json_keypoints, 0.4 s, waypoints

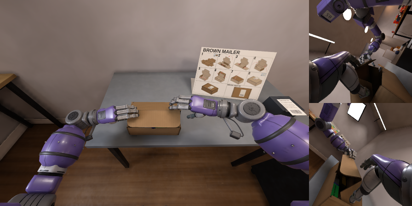R 421 -114 991, 37 52 -76, 8 80 59, 93, tips 16 -6 125, 22 101 125, 4 103 126, -13 99 122. L 420 104 958, 37 -82 -45, 29 56 -78, 77, tips 15 -2 124, 21 -93 125, 4 -94 125, -13 -87 122. Base. Head 0 49. Camera 136 0 1372, 66 0 -75, 0 -100 0
{"right": {"points": [376.2, -177.2, 1082.5, 416.8, -159.6, 957.6, 425.7, -69.0, 1023.9], "thumb": [15.7, -6.0, 124.6], "index": [21.5, 100.6, 125.4], "middle": [4.0, 102.6, 125.5], "ring": [-12.6, 98.8, 122.0]}, "left": {"points": [375.6, 201.6, 1011.2, 433.9, 130.8, 920.0, 405.7, 76.8, 995.2], "thumb": [14.7, -1.9, 124.0], "index": [20.9, -92.8, 125.0], "middle": [3.9, -94.4, 124.7], "ring": [-12.6, -87.1, 121.6]}, "base": [0.0, 0.0, 0.000], "head": [0.000, 0.851]}

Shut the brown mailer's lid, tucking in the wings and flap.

{"right": {"points": [385.4, -151.1, 1109.3, 403.9, -157.8, 977.5, 438.2, -59.3, 1028.3], "thumb": [14.8, -9.4, 123.7], "index": [21.4, 103.4, 125.5], "middle": [4.0, 103.6, 125.5], "ring": [-12.6, 103.9, 122.0]}, "left": {"points": [375.9, 201.4, 1010.2, 433.7, 130.0, 919.5, 406.2, 77.1, 993.4], "thumb": [15.8, -3.1, 124.2], "index": [20.9, -91.2, 125.3], "middle": [3.9, -92.4, 125.7], "ring": [-12.6, -86.9, 121.6]}, "base": [0.1, 0.0, 0.000]}
